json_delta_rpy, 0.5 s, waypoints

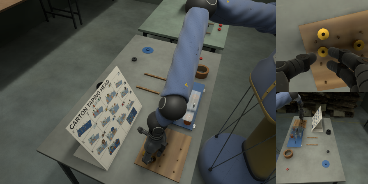R 718 355 67, -1 0 -100, -57 -82 0, 21, tips 0 -23 176, 15 21 178, -15 21 178. Base. Camera 760 756 903, 5 -69 -73, -100 -8 0

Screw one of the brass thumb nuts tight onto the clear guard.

{"arm": {"position": {"x": 1.0, "y": -0.4, "z": -34.8}, "grip": 0.20, "thumb": {"thumb_x": 0.0, "thumb_y": -4.9, "thumb_z": 0.0}, "index": {"index_x": 0.0, "index_y": 5.1, "index_z": 0.0}, "middle": {"middle_x": 0.0, "middle_y": 5.1, "middle_z": 0.0}}}
